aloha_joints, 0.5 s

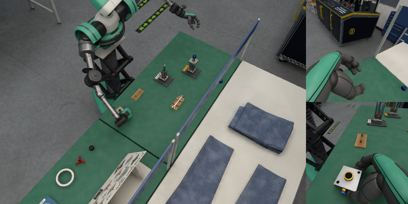R joints 78 45 -105 35 141 -98 -89, 431 -381 19, -54 7 -84, 13 99 0, 50, tips 15 14 125, 24 79 125, 6 79 125, -10 40 58, -21 40 53. L joints 58 99 -55 121 41 -53 131, 525 454 270, 70 -26 -67, -34 -94 1, 30, tips 15 -24 124, 24 -69 125, 6 -70 125, -10 -40 66, -21 -40 59. Torso joints 270. Base. Camera 1119 -1020 1574, -30 46 -84, 82 57 2
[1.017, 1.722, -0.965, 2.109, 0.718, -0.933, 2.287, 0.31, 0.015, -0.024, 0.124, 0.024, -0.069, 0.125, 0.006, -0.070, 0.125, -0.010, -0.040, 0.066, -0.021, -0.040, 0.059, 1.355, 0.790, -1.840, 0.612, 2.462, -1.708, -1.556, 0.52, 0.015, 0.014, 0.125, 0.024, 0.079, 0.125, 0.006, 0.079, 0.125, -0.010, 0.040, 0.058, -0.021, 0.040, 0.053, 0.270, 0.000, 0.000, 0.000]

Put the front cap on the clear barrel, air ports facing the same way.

[1.016, 1.723, -0.968, 2.110, 0.714, -0.930, 2.291, 0.32, 0.014, -0.025, 0.124, 0.024, -0.069, 0.125, 0.006, -0.070, 0.125, -0.010, -0.040, 0.066, -0.021, -0.040, 0.059, 1.421, 0.852, -1.894, 0.732, 2.488, -1.677, -1.506, 0.37, 0.017, 0.043, 0.118, 0.022, 0.064, 0.123, 0.005, 0.064, 0.122, -0.011, 0.042, 0.056, -0.021, 0.042, 0.051, 0.271, 0.000, 0.000, 0.000]
